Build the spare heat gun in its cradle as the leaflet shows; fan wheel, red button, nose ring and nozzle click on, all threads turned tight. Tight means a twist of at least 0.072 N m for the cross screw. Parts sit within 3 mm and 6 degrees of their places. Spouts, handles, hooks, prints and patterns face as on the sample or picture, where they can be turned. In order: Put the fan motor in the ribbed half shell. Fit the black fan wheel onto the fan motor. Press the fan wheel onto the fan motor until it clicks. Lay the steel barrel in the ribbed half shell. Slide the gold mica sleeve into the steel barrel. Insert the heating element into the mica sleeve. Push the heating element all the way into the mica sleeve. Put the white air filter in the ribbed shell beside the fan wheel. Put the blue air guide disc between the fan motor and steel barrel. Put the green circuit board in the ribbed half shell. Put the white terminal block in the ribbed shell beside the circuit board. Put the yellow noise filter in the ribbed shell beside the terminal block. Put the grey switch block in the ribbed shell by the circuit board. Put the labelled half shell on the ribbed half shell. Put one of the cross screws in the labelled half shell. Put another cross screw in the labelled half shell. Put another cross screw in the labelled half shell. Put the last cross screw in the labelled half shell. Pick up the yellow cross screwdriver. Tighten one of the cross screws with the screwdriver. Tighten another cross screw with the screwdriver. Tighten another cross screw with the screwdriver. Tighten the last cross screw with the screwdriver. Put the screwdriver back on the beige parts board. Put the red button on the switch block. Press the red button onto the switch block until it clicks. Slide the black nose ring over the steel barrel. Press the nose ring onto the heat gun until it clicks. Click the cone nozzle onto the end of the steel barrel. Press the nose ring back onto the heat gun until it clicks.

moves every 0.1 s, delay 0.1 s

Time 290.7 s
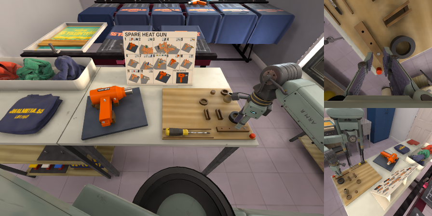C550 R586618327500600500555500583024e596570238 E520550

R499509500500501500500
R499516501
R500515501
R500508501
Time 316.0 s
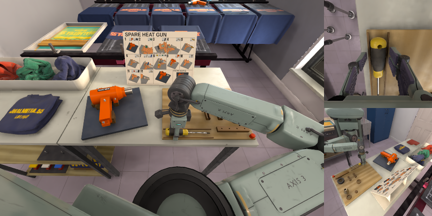C550 R515626321500600500501500600053e592569274 E520550

hold
hold
hold
hold
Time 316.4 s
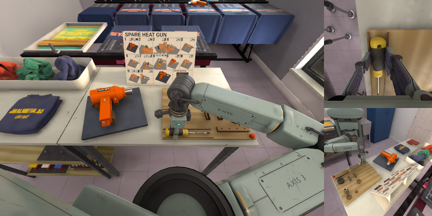C550 R515625321501600500501500600033e592569274 E520550

R500501500500500500496
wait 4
R501496500500500502500
R503490501500500504500
R508482504500500510500
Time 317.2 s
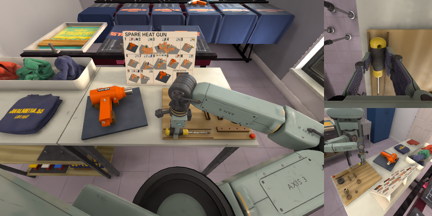C550 R516624321498600500501500600033e593569273 E520550

R513477507500500516500
R517476507500500519500
R519476507500500520500
R520477506500500521500
